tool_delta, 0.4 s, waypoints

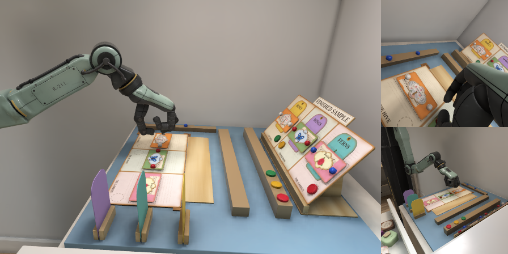R -85 310 699, 3 100 0, 94 -3 35, 7, tips 22 38 128, 24 75 131, 8 52 89, -13 49 79. Camera 378, 1 37 93, 100 -4 0

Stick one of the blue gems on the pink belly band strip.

R655551512500501494501t500500500i500499500m500500499r500500500
